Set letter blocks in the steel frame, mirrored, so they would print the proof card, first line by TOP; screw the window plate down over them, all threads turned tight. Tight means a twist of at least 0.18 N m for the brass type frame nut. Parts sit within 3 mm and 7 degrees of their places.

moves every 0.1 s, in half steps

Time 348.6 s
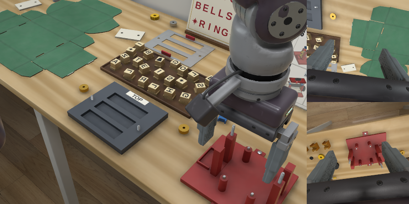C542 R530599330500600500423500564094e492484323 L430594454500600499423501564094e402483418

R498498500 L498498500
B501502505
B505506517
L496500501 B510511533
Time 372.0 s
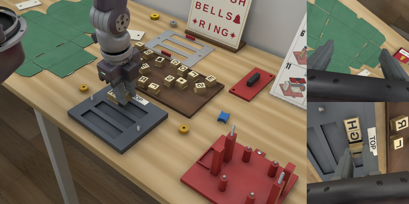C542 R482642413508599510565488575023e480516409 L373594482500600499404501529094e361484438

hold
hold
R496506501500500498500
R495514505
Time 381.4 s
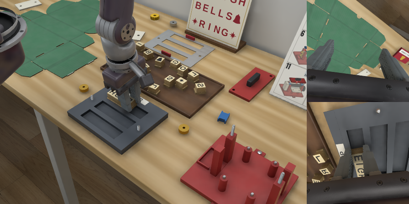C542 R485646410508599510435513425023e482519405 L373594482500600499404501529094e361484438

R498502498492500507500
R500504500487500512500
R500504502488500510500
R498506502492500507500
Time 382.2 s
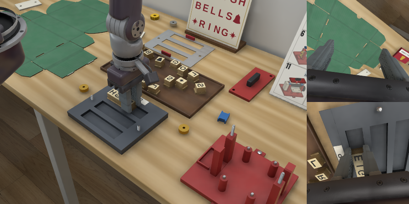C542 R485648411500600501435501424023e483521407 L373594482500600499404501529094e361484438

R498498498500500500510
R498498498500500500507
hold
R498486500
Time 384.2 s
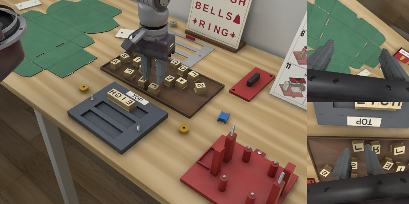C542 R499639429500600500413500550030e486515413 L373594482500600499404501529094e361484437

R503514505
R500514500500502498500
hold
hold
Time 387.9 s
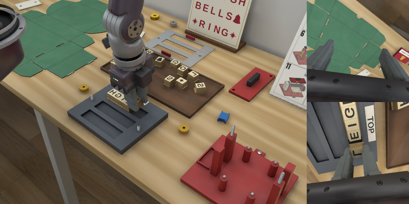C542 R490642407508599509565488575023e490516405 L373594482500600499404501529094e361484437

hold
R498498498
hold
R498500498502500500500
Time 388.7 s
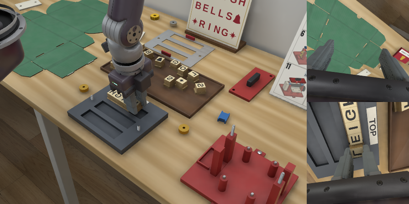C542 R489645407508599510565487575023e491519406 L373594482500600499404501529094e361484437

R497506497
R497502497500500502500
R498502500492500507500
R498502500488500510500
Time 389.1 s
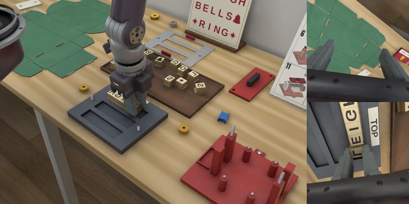C542 R489646407505600506565492575023e491520407 L373594482500600499404501529094e361484437

R498504500490500510500
R498506500492500507500
R498506500
R498502502500500500500
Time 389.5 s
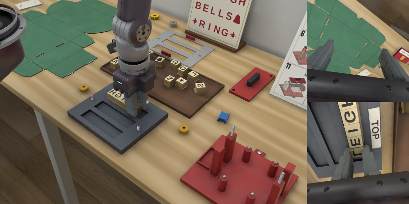C542 R489648407501600501565499576023e491521408 L373594482500600499404501529094e361484437

hold
R498498500
hold
hold
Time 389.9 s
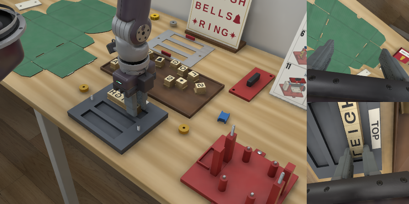C542 R488648407500600501565499576023e491521408 L373594482500600499404501529094e361484437

R498498498500500500510
R498498498500500500507
hold
hold
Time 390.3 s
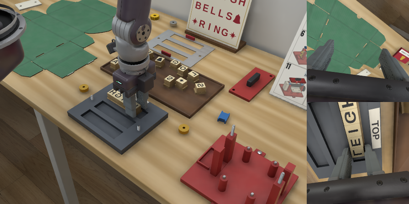C542 R488648407500600501565499576030e491521408 L373594482500600499404501529094e361484437

R498492500
R498478500
R505468503
R517468508500502500500
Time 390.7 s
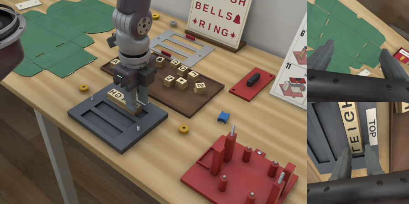C542 R490643408501600501566499575030e490517407 L373594482500600499404501529094e361484437

R539474519498506502500
R565482531498508502500
R587488542498522500500
R602494549500548500500
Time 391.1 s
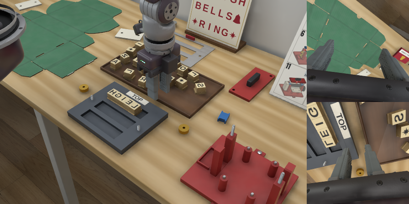C542 R505640416500600500576500565030e493514406 L373594482500600499404501529094e361484437

R607496554500568500500
R603498551500574500500
R589498542500564498500
R567498531500542498500
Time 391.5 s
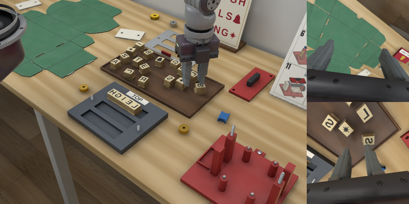C542 R526639426499600500598501521030e498521405 L373594482500600499404501529094e360484437

R541504519500522498500
R517512508
R503514503
hold
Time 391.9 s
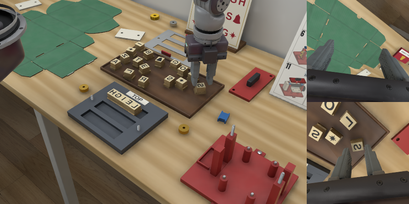C542 R530642428499600500599501515030e500527405 L373594482500600499404501529094e360484437

R498500500500500498500
hold
hold
R497510497
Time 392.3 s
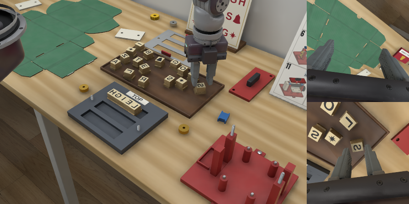C542 R530642429500600500599500515030e500527405 L373594482500600499404501529094e361484437

R497522495
R499526496500500498500
R498524498
R498512500
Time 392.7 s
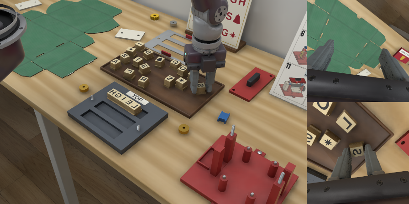C542 R530648428500600500599500515030e500532405 L373594482500600499404501529094e361484437

R496502499500500500470
hold
hold
hold
R498494498
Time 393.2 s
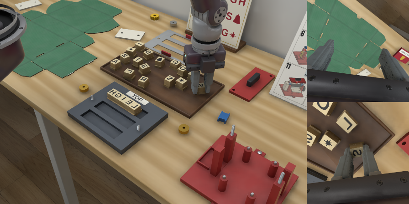C542 R530648428500600500599500515023e500532405 L373594482500600499404501529094e361484437

R498482498
R497468497
R489458494500496500500
R477458485500488502500
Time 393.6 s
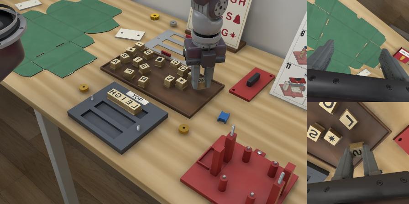C542 R530643427501600500599499516023e499526405 L373594482500600499404500529094e361484437

R450466466500464502500
R425476451500440500500
R404484436500422500500
R397492430500418502500
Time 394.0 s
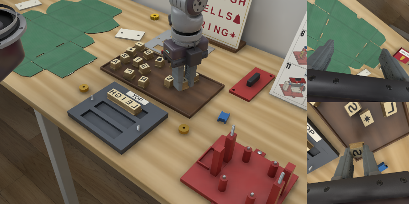C542 R515637417501600500584499555023e496514403 L373594482500600499404500529094e361484437

R418496445502446498500
R446500466505478497500
R461500473505492495500
R463500473507496495500
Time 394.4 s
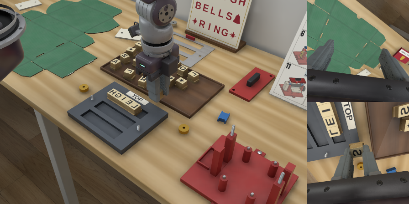C542 R502637408504600503567495574023e493511401 L373594482500600499404501529094e361484437

R461502473507498495500
R461506473508498493500
R468512479508498493500
R482522488
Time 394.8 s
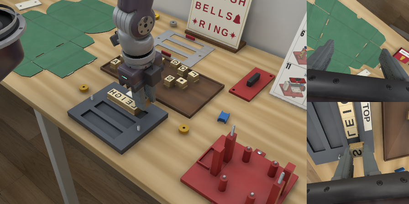C542 R494639403508599509565488575023e492513399 L373594482500600499404501529094e361484437

R493524494
R498512500e356526409
Re355514407
R498498500e355512407
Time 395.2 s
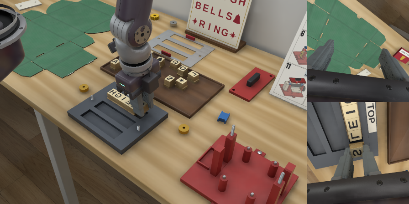C542 R493642403508599509565488575023e493516400 L373594482500600499404501529094e361484437

Re332522381 Le502500502
Re361516398
Re416514436
Re459512471
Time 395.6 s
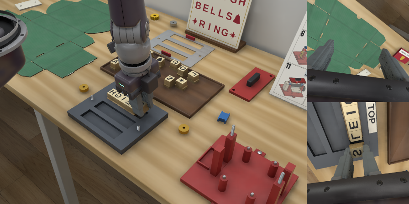C542 R493642402508599509565487575023e476518387 L372594482500600499404501529094e361484437

R502500500500500500500e472508479
hold
hold
R498506502505500503500
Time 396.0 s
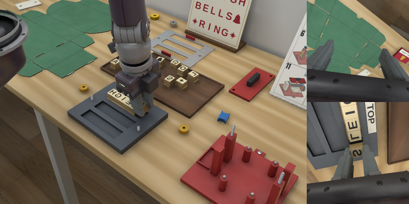C542 R493643403508599509565488575023e476518387 L373594482500600499404500529094e361484437

R498512508508500508500
R499514506507500506500
R498512502
R497506497
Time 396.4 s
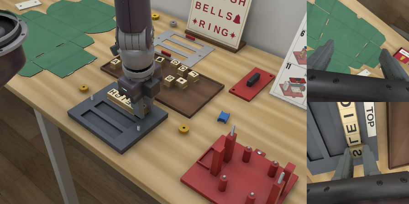C542 R493646404505599513565487575023e481520389 L373594482500600499404501529094e361484438

R495502497498500502500
R498500498492500507500
R500502500487500512500
R502506500488500510500
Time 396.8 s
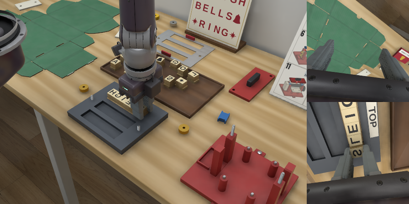C542 R493646404500600508566494575023e486520394 L373594482500600499404501529094e361484437

R500508500492500507500
R500504500497500503500
R500502500
hold
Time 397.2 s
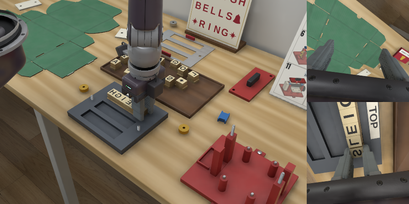C542 R493648404496600504566499575023e490521397 L373594482500600499404501529094e361484437

hold
hold
R500498500500500500510
R500498500500500500507
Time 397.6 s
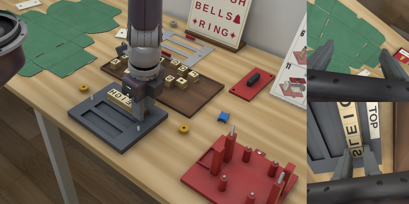C542 R493648404497600504566499575034e490521397 L373594482500600499404501529094e361484437

hold
hold
Re503500503
Re511500506 Le501500504
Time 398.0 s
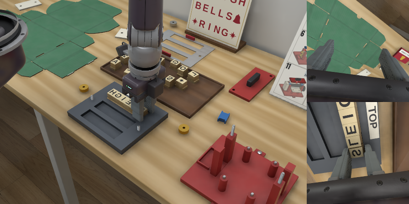C542 R493648404496600504566499575030e491521398 L373594482500600499404501529094e361484438

Re512500509 Le502502502
Re512500509 Le500504500
Re514500511 Le500504500
R498498498e518500512 Le500504500
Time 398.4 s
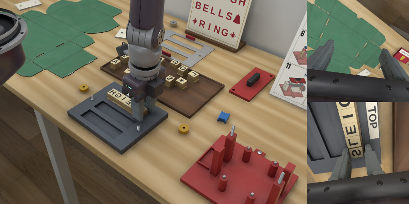C542 R493648404496600504566500575030e494521400 L373594482500600499404501529094e361484437

Re518500512 Le500504500
hold
hold
hold
hold
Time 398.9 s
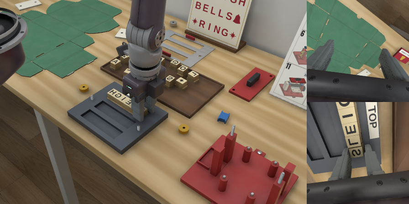C542 R493648404496600504566500575030e496521401 L373594482500600499404501529094e361484437

R500492500500500498500
R500480498
R500470502498498498500
R501468513497498497500
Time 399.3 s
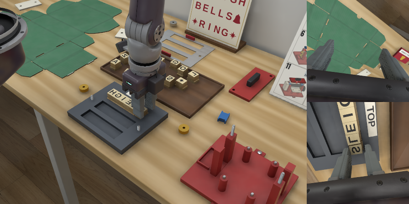C542 R494644404498600504566499575030e494518401 L373594482500600499404500529094e361484437

R505472534495496497500
R513480560495494497500
R520486584497492497500
R520492603498488498500
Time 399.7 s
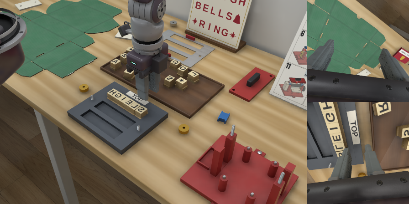C542 R496640417500600500562500578030e490514410 L373594482500600499404501529094e361484437

R522496613500484500500
R523496618502482500500
R524496614502484500500
R521498607502486500500
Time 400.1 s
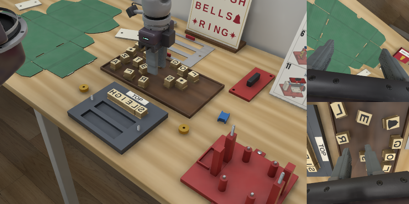C542 R501639443500600499552501585030e484519420 L373594482500600499404501529094e361484437

R521498593502490498500
R515498571502494498500
R511502545
R505512522
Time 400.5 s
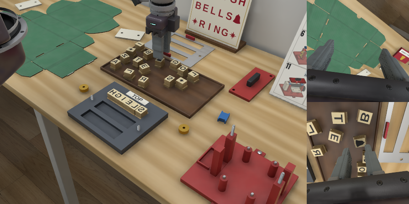C542 R504639459500600499548501588030e481527424 L373594482500600499404501529094e360484437

R501514504500498500500
R500506498
R500500498502500498500
hold
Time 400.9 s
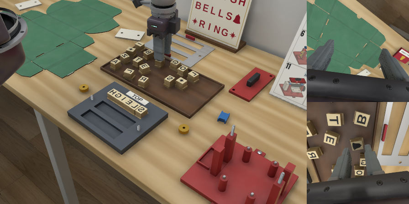C542 R505642460500600500547500588030e481529424 L373594482500600499404501529094e360484437

hold
R498506500
R498514500
R498520500
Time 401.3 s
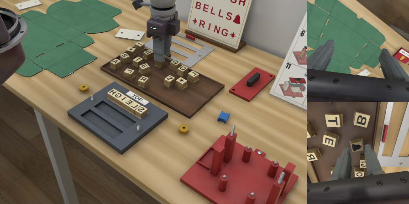C542 R504643460500600500547500588030e481531425 L373594482500600499404501529094e360484437

R497520497
R498518498
R498516498
hold
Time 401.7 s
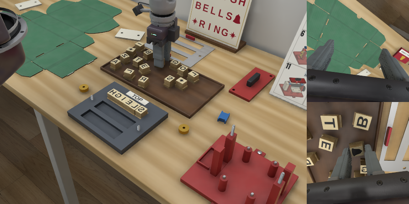C542 R504648460500600500547500588030e481535425 L373594482500600499404501529094e360484437

R498500500500500500470
hold
hold
hold
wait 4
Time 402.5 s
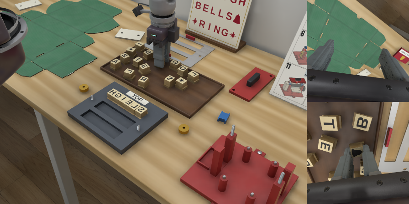C542 R504648460500600500547500588023e481535425 L373594482500600499404501529094e360484437

R498488498
R498474498
R497464495
R492460488500502500500
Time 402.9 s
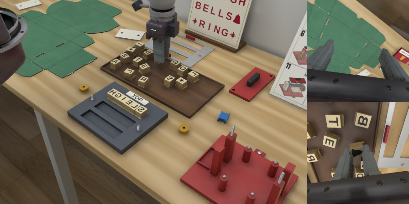C542 R504643459500600500547500588023e481531425 L373594482500600499404501529094e360484437

R478464471500506500500
R462472451498512500500
R446480431498520500500
R435486416500524502500
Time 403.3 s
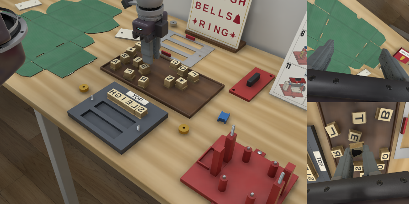C542 R495638447501600500557499582023e479519423 L373594482500600499404501529094e360484437

R428490406500524502500
R425494404498524500500
R428498406500514500500
R433500414
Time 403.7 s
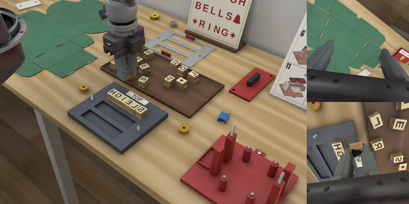C542 R479637427500600501567499574023e476511420 L373594482500600499404501529094e361484437

R440502419503498495500
R446502427510496490500
R458502442513496488500
R470508459508498492500
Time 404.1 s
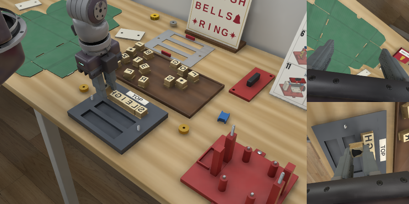C542 R469638413507599508565489575023e473513421 L373594482500600499404501529094e361484437

R483516476505500495500
R492522490502500498500
R498520498
Re509516523
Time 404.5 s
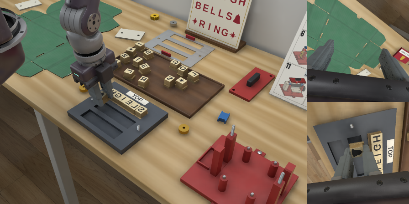C542 R468642411508599509565488575023e473519422 L373594482500600499404501529094e361484437

hold
Re508506520 L498498498
hold
R496504501
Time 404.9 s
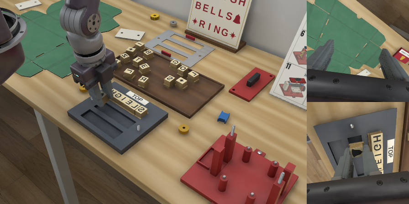C542 R468642411508599509565488575023e473519422 L373594482500600499404501529094e361484437

R493512505
R493516505502500498500
R493512503
R496508499500500500500
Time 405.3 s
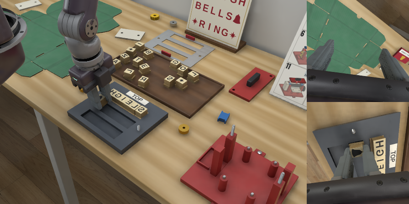C542 R466646412509599510565487575023e471523424 L373594482500600499404501529094e361484437

R498504498
R498502498495500505500
R498502498490500510500
R500504500488500510500
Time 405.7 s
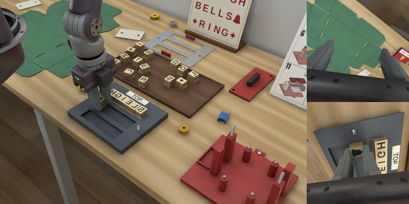C542 R466647412504600504566494575023e472522424 L373594482500600499404501529094e361484437

R500506500490500508500
R498504500495500505500
R498502502
hold
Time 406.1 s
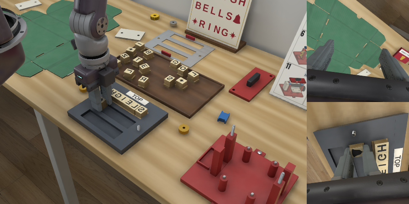C542 R466648412501600500566499575023e472523424 L373594482500600499404501529094e361484437

hold
R500500502500500502510
R500500502500500502507
R498496498
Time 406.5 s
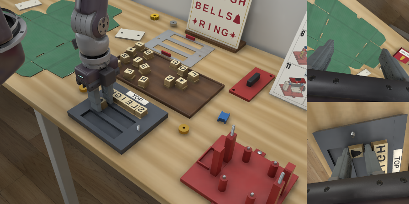C542 R466648413501600500566499575030e473523424 L373594482500600499404501529094e361484437

R499484496
R500470498
R511468506500502500500
R527472516498508500500
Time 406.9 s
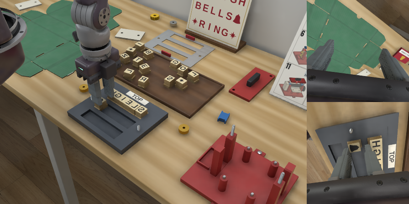C542 R468642413501600500567500574030e473517423 L373594482500600499404501529094e361484437

R554478532498512500500
R576486547500516500500
R578492548500514502500
R574496545502510502500
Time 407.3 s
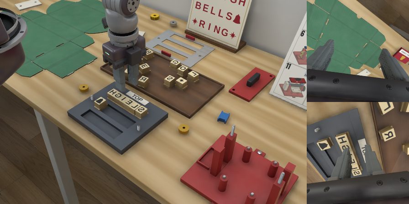C542 R484640423500600499574501567030e479513418 L373594482500600499404501529094e361484437

R572498545502506500500
R579498548500492498500
R590498555500476498500
R580500546500476498500
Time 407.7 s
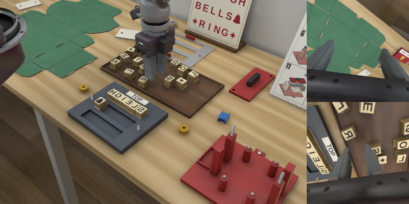C542 R502640435500600499568501574030e486517416 L373594482500600499404501529094e360484437

R558500535500484498500
R533506519500492498500
R513514507
R502512500
